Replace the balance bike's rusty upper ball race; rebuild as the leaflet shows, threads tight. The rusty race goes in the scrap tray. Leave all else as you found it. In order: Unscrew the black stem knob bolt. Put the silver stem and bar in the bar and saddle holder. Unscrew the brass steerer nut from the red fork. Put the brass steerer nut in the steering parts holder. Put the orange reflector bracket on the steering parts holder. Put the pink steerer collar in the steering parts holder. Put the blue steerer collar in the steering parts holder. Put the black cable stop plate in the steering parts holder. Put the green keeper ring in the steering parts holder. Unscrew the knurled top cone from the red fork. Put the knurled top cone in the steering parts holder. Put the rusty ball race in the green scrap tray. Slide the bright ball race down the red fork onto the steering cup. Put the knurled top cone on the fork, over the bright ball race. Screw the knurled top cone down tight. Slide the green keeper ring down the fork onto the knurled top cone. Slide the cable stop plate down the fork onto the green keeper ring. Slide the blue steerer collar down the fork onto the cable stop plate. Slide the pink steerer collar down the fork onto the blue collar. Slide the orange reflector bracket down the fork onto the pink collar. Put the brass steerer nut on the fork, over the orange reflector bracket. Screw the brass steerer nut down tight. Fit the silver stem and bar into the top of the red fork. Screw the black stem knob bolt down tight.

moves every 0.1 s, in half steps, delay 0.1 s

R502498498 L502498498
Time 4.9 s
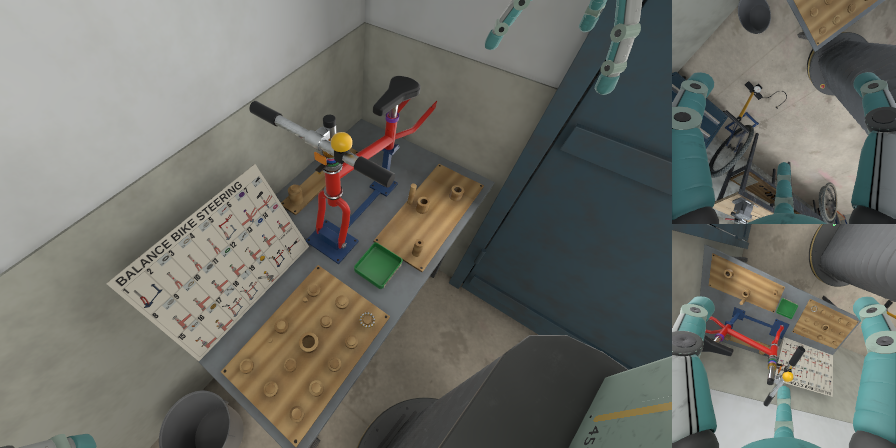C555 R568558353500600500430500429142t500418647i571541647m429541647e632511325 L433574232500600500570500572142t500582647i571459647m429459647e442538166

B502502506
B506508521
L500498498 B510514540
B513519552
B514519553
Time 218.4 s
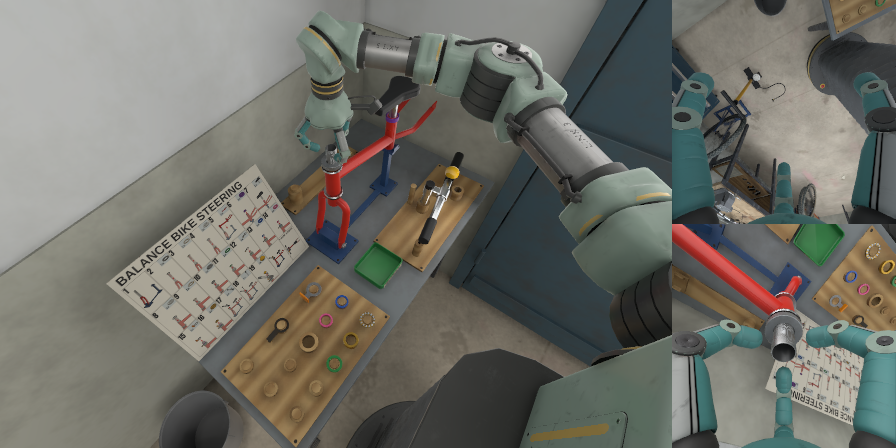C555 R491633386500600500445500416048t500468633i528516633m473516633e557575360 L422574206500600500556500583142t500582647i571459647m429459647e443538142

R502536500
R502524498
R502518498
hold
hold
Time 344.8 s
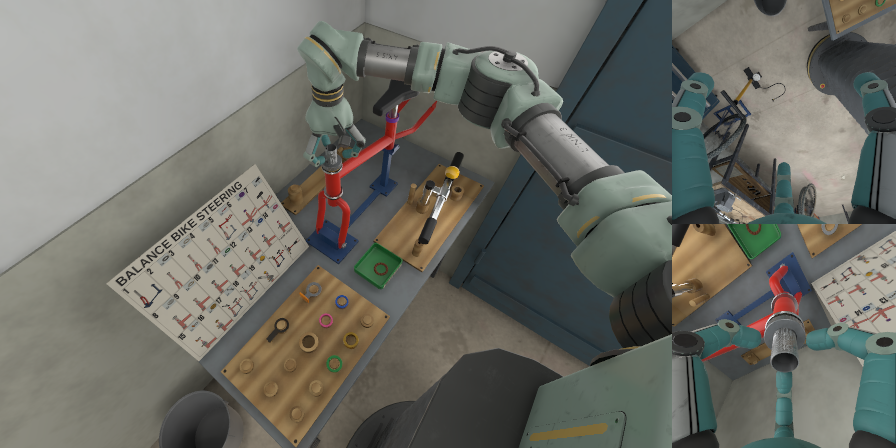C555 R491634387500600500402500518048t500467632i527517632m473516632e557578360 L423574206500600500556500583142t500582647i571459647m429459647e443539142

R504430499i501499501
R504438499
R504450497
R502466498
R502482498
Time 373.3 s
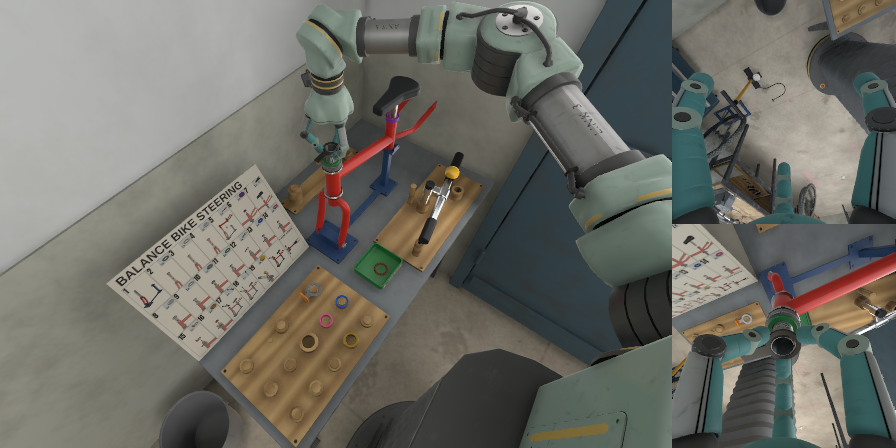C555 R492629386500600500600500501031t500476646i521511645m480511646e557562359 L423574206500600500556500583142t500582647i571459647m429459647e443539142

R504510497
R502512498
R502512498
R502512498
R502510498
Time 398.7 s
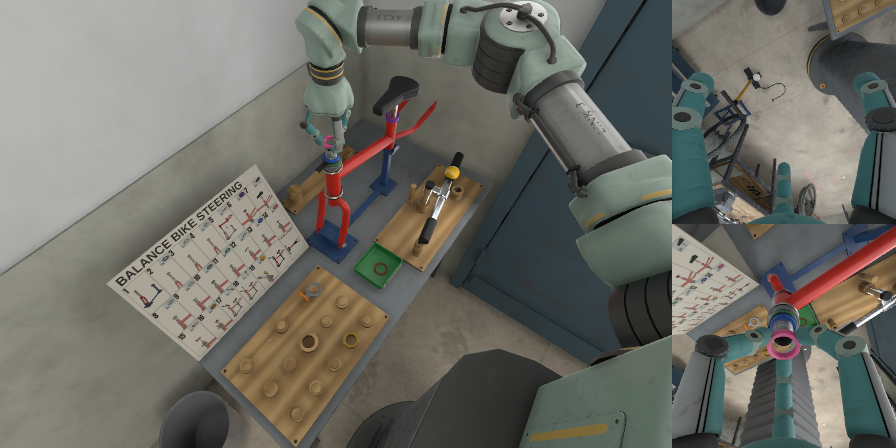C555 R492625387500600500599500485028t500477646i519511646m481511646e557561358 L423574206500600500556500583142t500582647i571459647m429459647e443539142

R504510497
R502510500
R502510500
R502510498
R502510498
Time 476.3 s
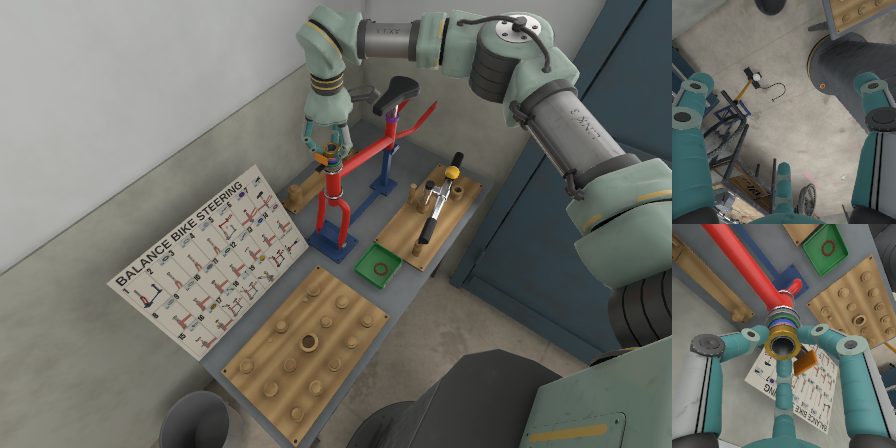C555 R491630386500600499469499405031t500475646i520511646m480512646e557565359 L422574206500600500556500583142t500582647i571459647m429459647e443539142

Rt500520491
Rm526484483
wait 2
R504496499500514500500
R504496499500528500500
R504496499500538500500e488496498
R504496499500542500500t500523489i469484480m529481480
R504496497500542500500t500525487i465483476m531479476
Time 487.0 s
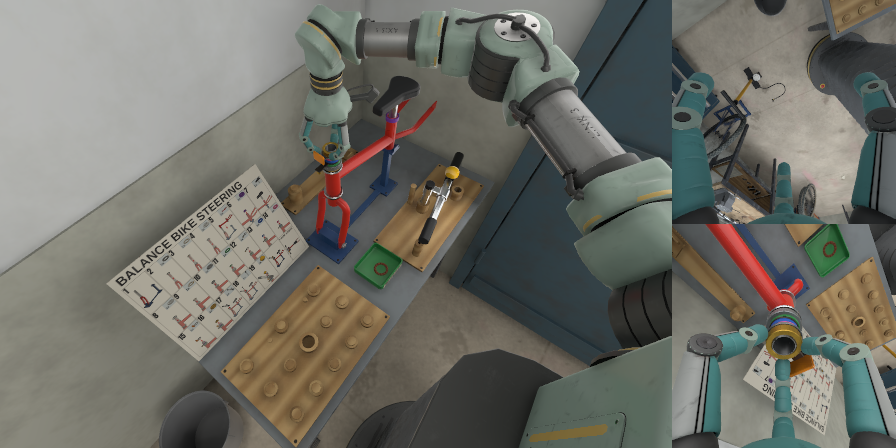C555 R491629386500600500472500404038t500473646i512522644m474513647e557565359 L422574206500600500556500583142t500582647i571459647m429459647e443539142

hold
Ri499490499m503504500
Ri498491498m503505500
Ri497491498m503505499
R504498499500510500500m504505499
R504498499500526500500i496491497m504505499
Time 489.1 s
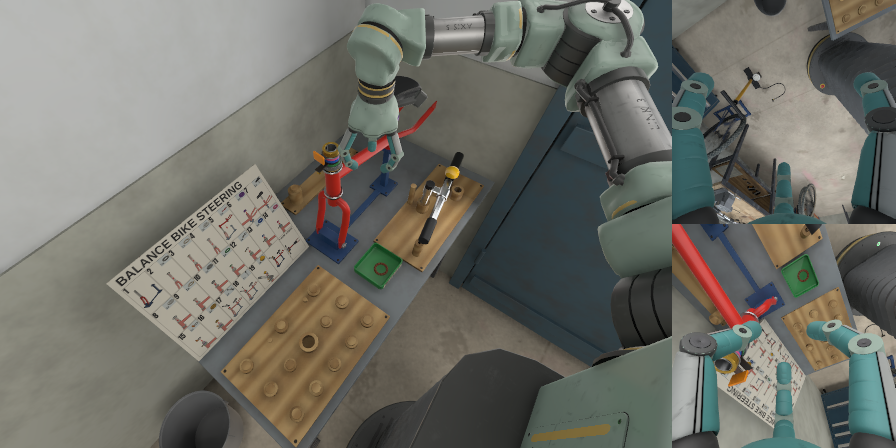C555 R512623371500600501485501401053t500465647i530518647m470517646e583562361 L423574206500600500556500583142t500582647i571459647m429459647e443539142

R530528496500454500500
R528528498500454500500
R524528501500452500500
R523528503500452500500
R521530503500452500500
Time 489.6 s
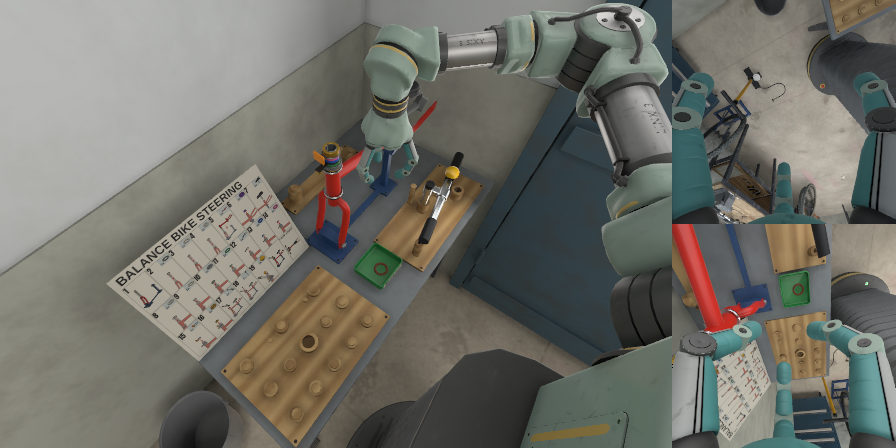C555 R519630370500600500523500403053t500465647i530518647m470517646e589565361 L423574206500600500556500583142t500582647i571459647m429459647e443539142

R521530505500454500500
R521530505500454500500
R523528505500454500500e510502499
R523528505500454500500
R523528505500454500500
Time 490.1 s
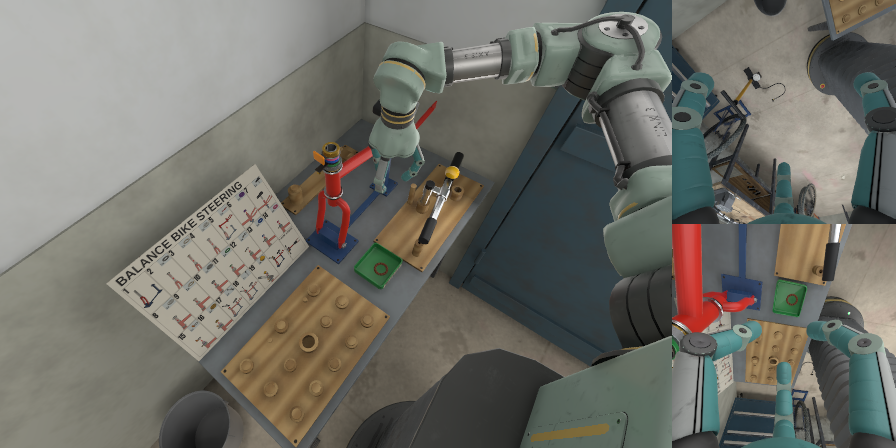C555 R523637371500600500553500415053t500465647i530518647m470517646e592567361 L423574206500600500556500583142t500582647i571459647m429459647e443539142

R521528505500454500500
R521528503500454500500
R521528503502454502500
R521530505502454502500
R521530505500452500500
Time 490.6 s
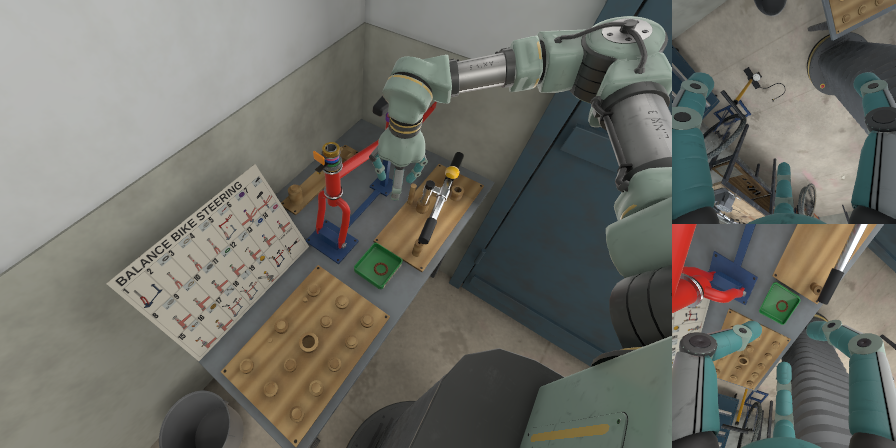C555 R527644373500600500581500441053t500465647i530518647m470517646e595569360 L423574206500600500556500583142t500582647i571459647m429459647e443539142

R521528505500452500500
R521528505500454500500
R523528505500454500500
R523530503500454500500
R521528505500454500500
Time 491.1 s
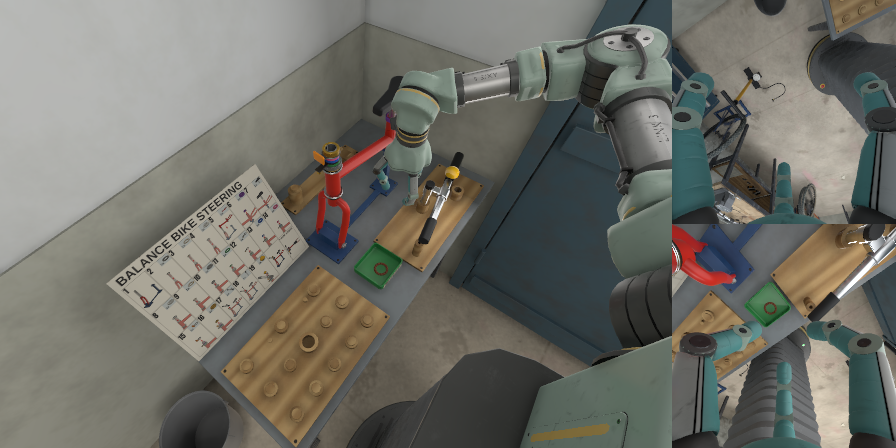C555 R532651374500600500596500473053t500465647i530518647m470517646e598571360 L423574206500600500556500583142t500582647i571459647m429459647e443539142

R521528505500454500500
R523530507500454500500
R527530508500454500500
R530532512500454502500
R530532516502452502500
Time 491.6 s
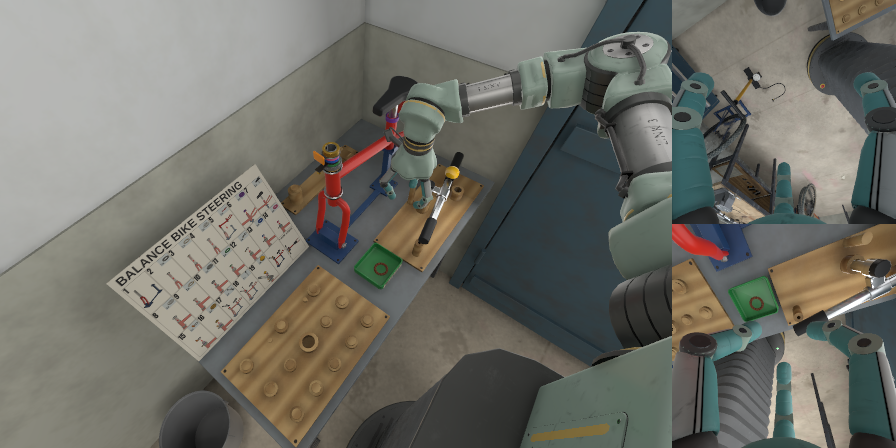C555 R536658376500600500600500508053t500465647i530518647m470517646e600573360 L423574206500600500556500583142t500582647i571459647m429459647e443539142

R535534520502452500500
R538534525502454500500
R549536534500456500500
R559538547500458500500
R569538561500468500500
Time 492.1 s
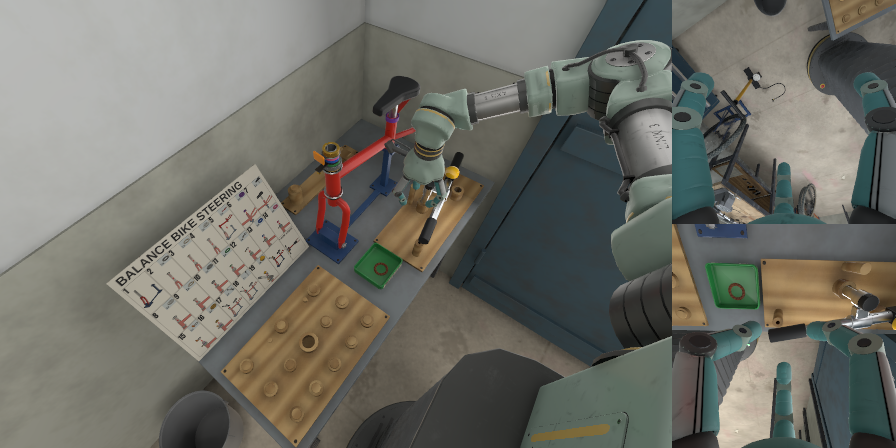C555 R544666381500600500591500542053t500465647i530518647m470517646e604576359 L423574206500600500556500583142t500582647i571459647m429459647e443539142

R577534574500478500500
R582530584
R582526588
R573528579
R557530561
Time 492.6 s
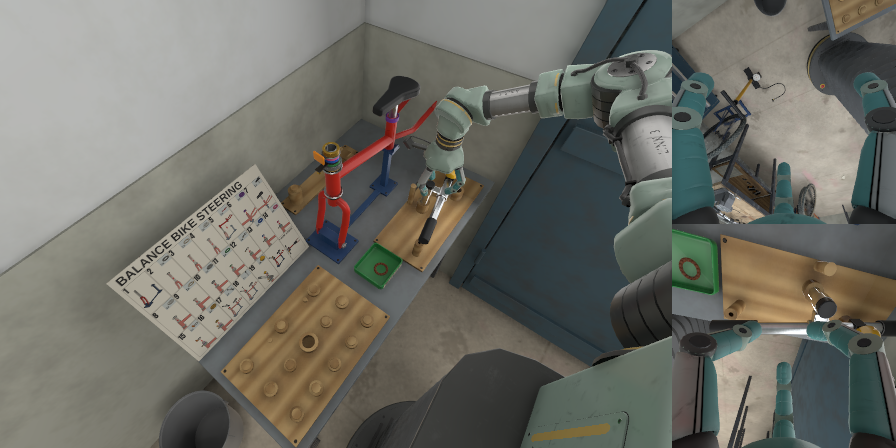C555 R558673395500600499583500556053t500465647i530518647m470517646e607579358 L423574206500600500556500583142t500582647i571459647m429459647e443539143

R535530536
R518530516
R506522503
hold
hold
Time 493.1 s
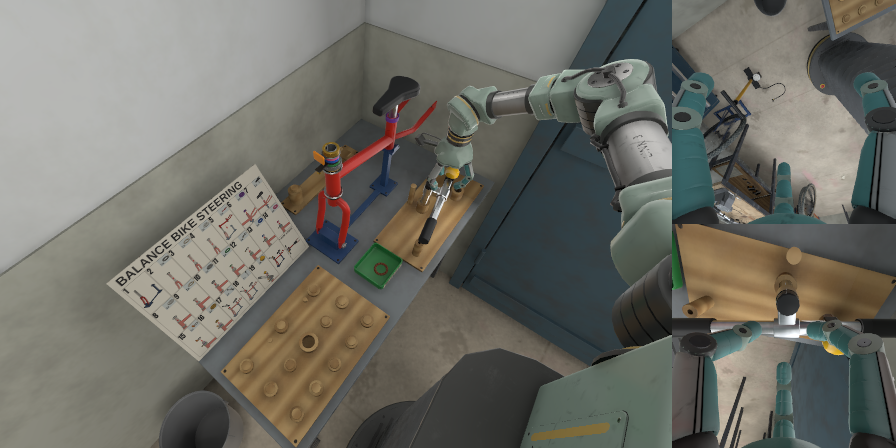C555 R568681406500600499583500556053t500465647i530518647m470517646e603583358 L423574206500600500556500583142t500582647i571459647m429459647e443539143

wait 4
R499498496
hold
hold
R499496496
hold
hold
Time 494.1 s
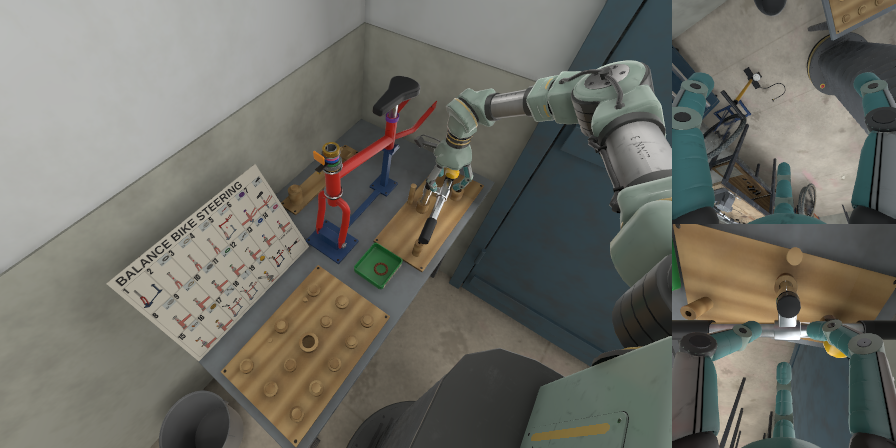C555 R568682406500600500583500556053t500465647i530518647m470517646e603583359 L423574206500600500556500583142t500582647i571459647m429459647e443539143

R502506498
R504518497
R505530495
R505536495
R505540495502502500500
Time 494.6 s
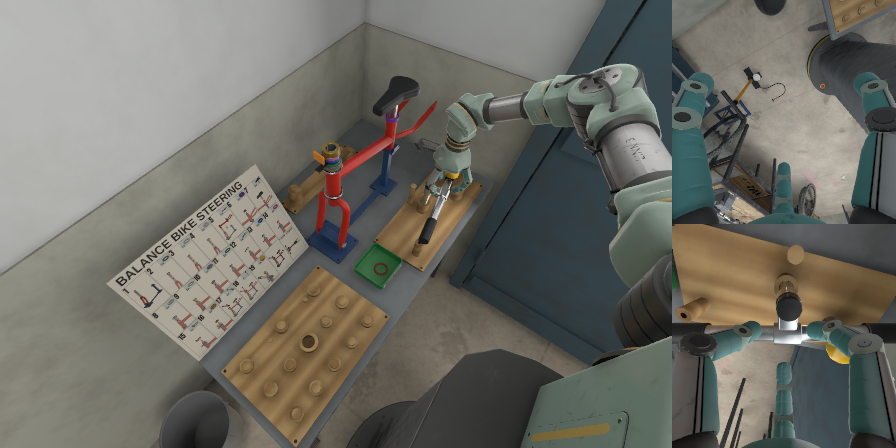C555 R568686405500600500583500556053t500465647i530518647m470517646e602585359 L423574206500600500556500583142t500582647i571459647m429459647e443539143

R505540495
R505536495
R505528495
R501518496
hold
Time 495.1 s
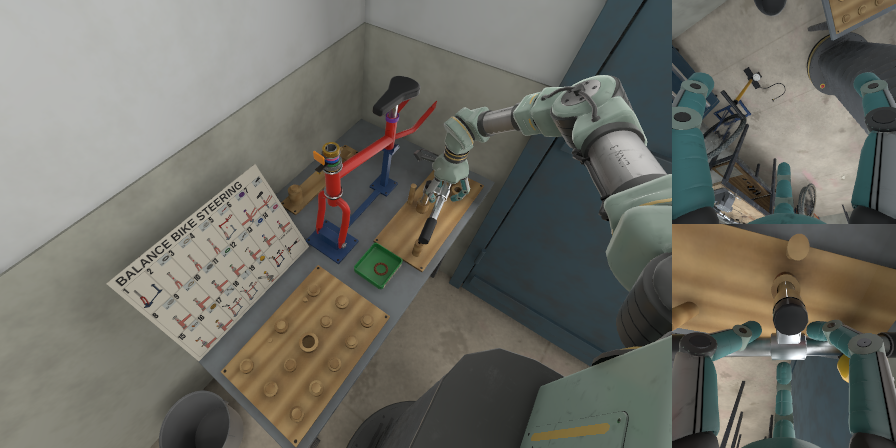C555 R569694405500600500583500555053t500465647i530518647m470517646e599589359 L423574206500600500556500583142t500582647i571459647m429459647e443539143

hold
Rt500504500i497497500m503498500
Rt500505500i496497500m504498500
Rt500505500i496497500
Rt500505500i496497500m504498500
Rt500505500i500500499m504498500
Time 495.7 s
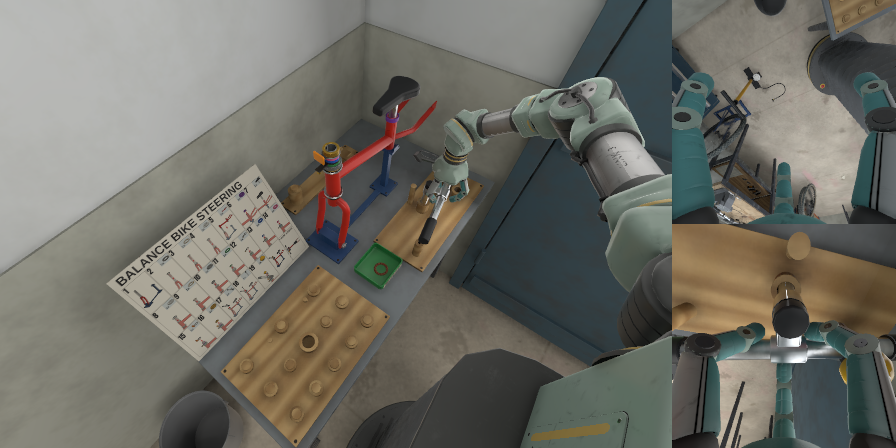C555 R569695405500600500583500555047t500469647i527516647m472516646e598590359 L423574206500600500556500583142t500582647i571459647m429459647e443539143

Rt500505500i501501500
Rt500506500m504498500
Rt500506499m504498500
Rt500506499m504498500
Rt500504499m499500500
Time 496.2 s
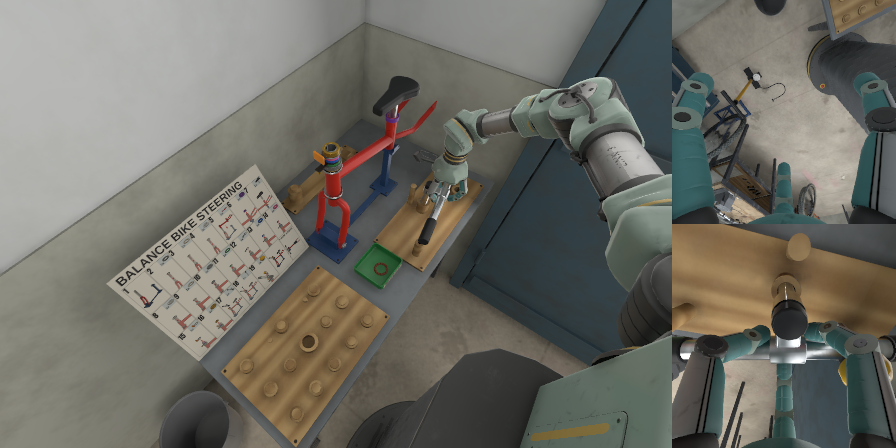C555 R569695405500600500583500555039t500476647i527516647m477514647e598590359 L423574206500600500556500583142t500582647i571459647m429459647e443539142

Rt500514494i482489493m516490492
Rt500527485i465480479m532480478
Rt500536476i456475465m542475464
Rt500534477i458480468
Rt500533478i459481469m540476465
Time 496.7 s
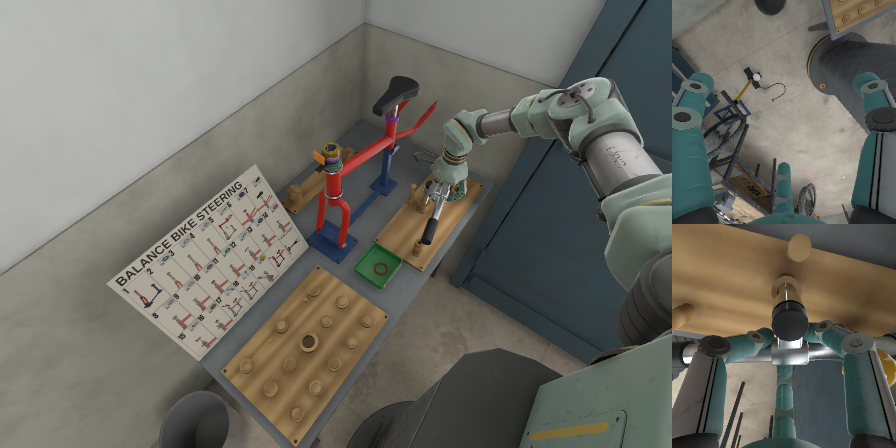C555 R569695405500600500583500555031t500480646i524511645m480513646e598590359 L423574206500600500556500583142t500582647i571459647m429459647e443539142

hold
Rt500532479m539475466
hold
R504492497
R504482497i458482470
R504468497
R504452497
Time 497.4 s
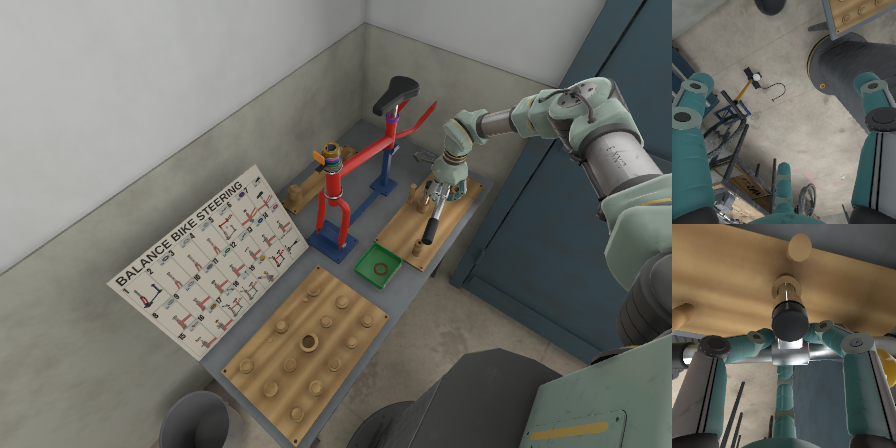C555 R569695405500600500583500555031t500480645i524511645m480513645e598590359 L423574206500600500556500583142t500582647i571459647m429459647e443539142

R504440497
R501436496
R499436492i458482469m540474465
R488438483
R474444471
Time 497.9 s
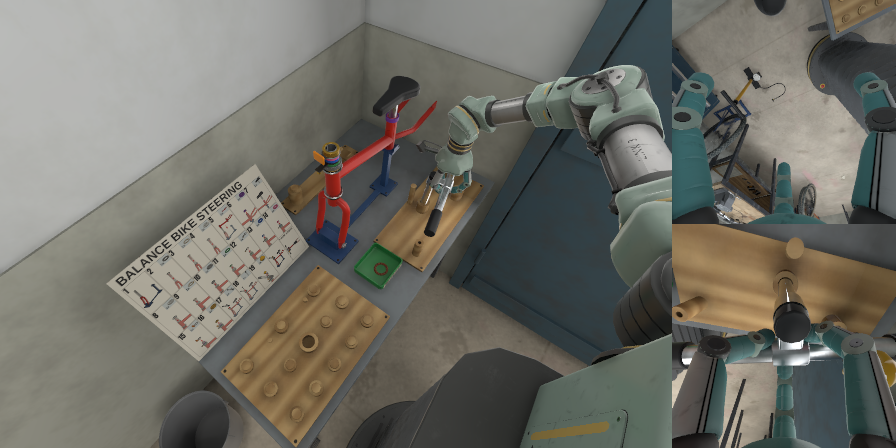C555 R569685405500600500583500555031t500481645i524512645m479513645e604584358 L423574206500600500556500583142t500582647i571459647m429459647e443539142

R449450450e506476501
R432456430500500500500e500478502
R418456416e491478505
R413452409t500531480i458482469m540475466
R411444409500502500500
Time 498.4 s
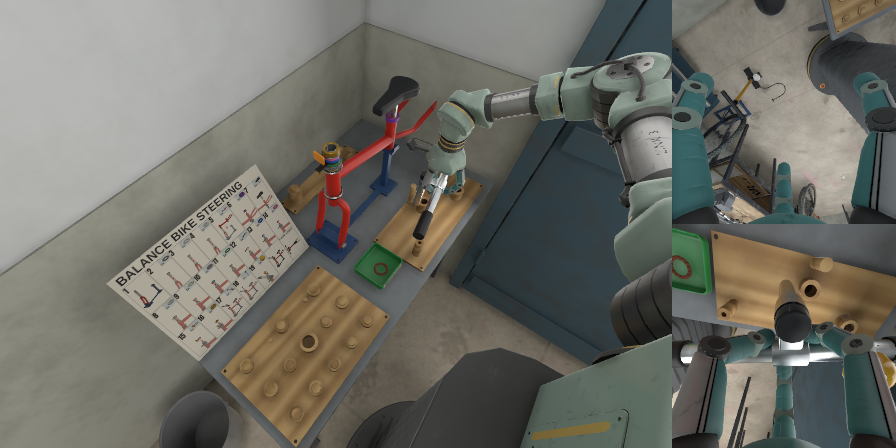C555 R559675394500600500583500555031t500481645i523513645m479513646e607579358 L423574206500600500556500583142t500582647i571459647m429459647e443539142

R414434413500506500500
R419420422500510500500
R424406432500512500500
R432394443500514500500
R437386450498518502500
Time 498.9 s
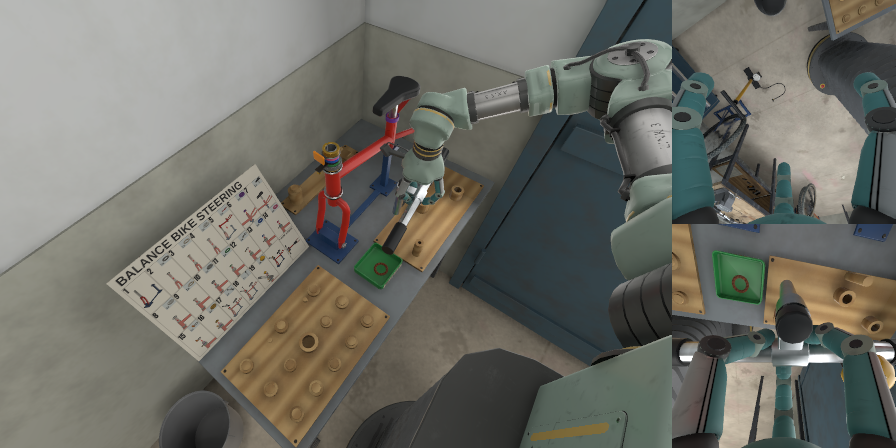C555 R540661377501600500586499551031t500481645i522513645m478512646e603575359 L423574206500600500556500583142t500582647i571459647m429459647e443539142

R442382455498520500500
R444380457500520500500
R444378459500520500500e450446505
R444380459500520500500t500531481i459482470m541476465
R445382463500524500500
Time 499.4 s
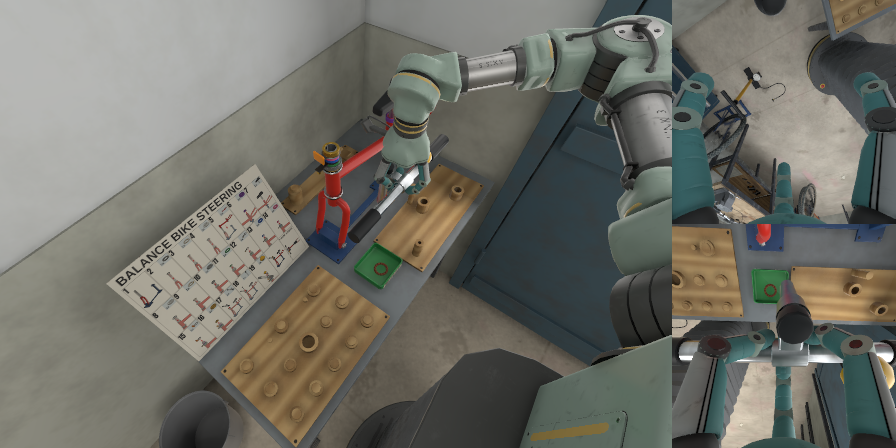C555 R527637367500600500592500538031t500481645i522514645m478512646e597566360 L423574206500600500556500583142t500582647i571459647m429459647e443539142

R445390469498528500500
R449404481496534503500
R453420492496540503500
R456436504494544503500t499530481m542477464
R461448511494546503500
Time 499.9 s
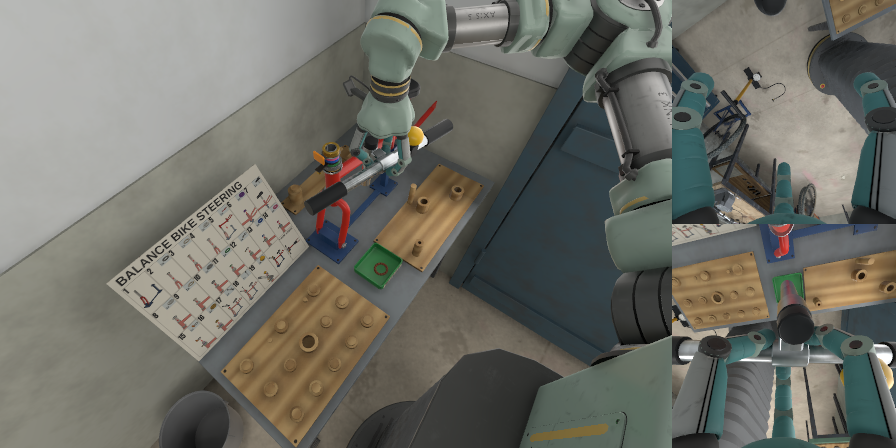C555 R515615362499600498599501517031t500481645i522514645m477512646e587556360 L422574206500600500556500583142t500582647i571459647m429459647e443539142

R466456517494546503500
R468464518494546503500
R470468520492546503500
R470470520492546503500
R473474522492546503500t499529482i460481470m543477464
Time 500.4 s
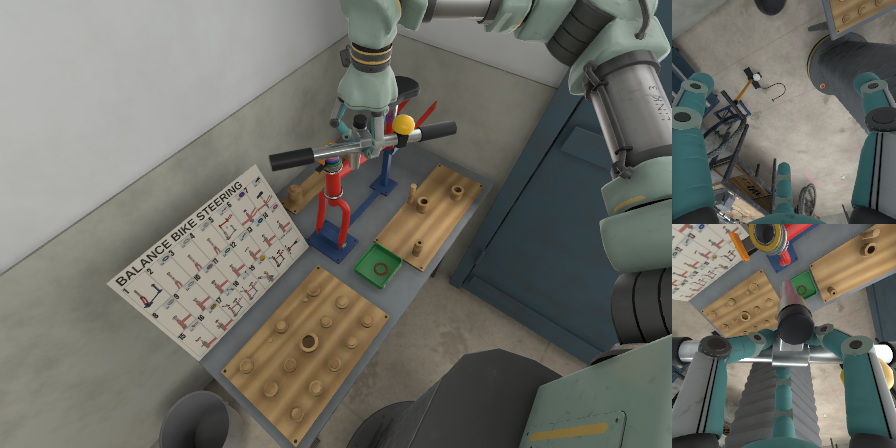C555 R507607365496600495599503486031t500481645i522515645m478512646e580553359 L423574206500600500556500583142t500582647i571459647m429459647e443539142

R473476522492544501500
R475478524492544501500
R475478524492544501500
R475478524490546499500
R475478524490546499500
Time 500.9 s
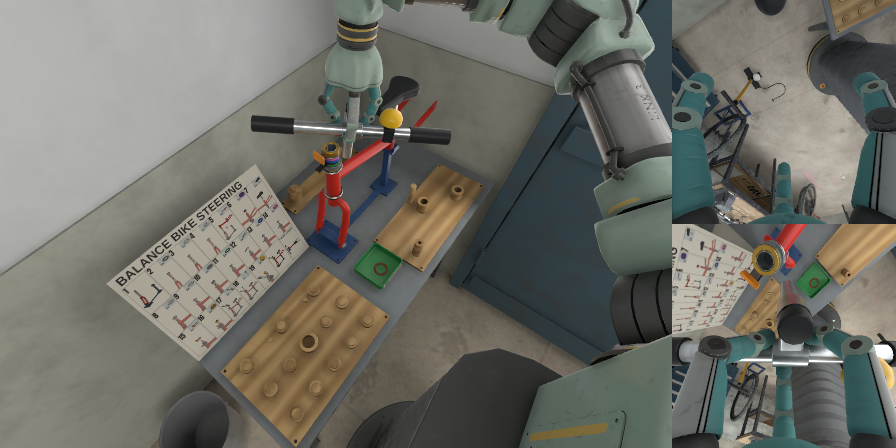C555 R500603371492599490587502450031t500481645i522514645m478512646e574552359 L423574206500600500556500583142t500582647i571459647m429459647e443539142

R475478524490546499500
R475478526490544499500
R475478526490544499500t499529482i460481470m543478463
R475480526490544497500t499529482
R475482524490544497500t499528482
